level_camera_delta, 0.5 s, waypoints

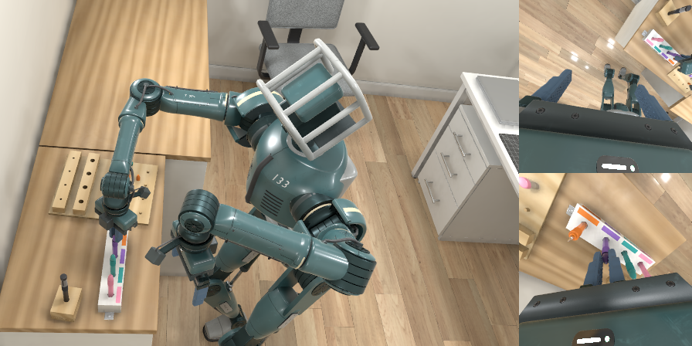R -153 1292 910, 0 100 0, 80 0 -60, 12. L 39 978 612, 0 100 0, -42 0 91, 110. Base. Camera 1428, 14 72 68, 98 -19 0

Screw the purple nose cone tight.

R502502496500627500488 L499500500 B500500500
